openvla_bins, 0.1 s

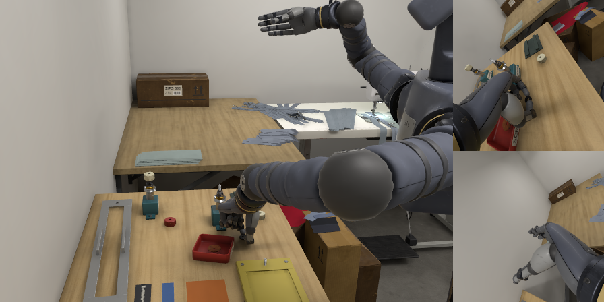R 117 -367 1299, -97 22 -14, -20 -29 94, 96, tips 15 -12 123, 21 106 124, 4 106 125, -13 107 122, -28 104 102. L 38 202 1061, -2 93 37, 33 36 -87, 5, tips 18 -32 107, 19 -59 108, 6 -44 67, -10 -41 59, -22 -40 54. Base. Camera 545, 1 -94 -33

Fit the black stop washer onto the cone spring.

128 128 128 128 128 128 255 128 128 128 128 128 128 128 128 128 128 128 128 128 128 128 129 119 125 128 126 127 3 128 128 128 128 128 128 128 128 128 128 128 128 128 128 128 128 128 128
